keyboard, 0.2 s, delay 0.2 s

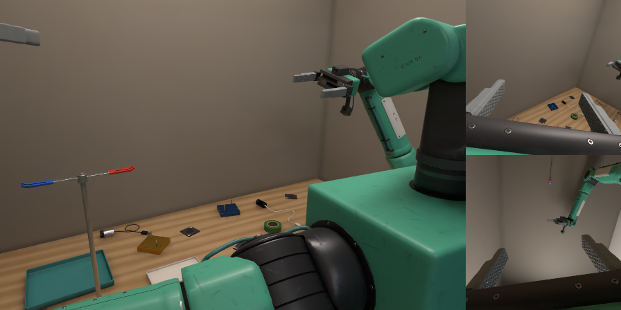R 209 63 877, -89 7 -44, 45 27 -85, 110. L -347 -35 499, 23 7 97, 97 3 -23, 110. Base. Camera 567, 0 28 96, 100 0 0

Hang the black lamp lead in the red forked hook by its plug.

R> r8 L> a1 r9 s1
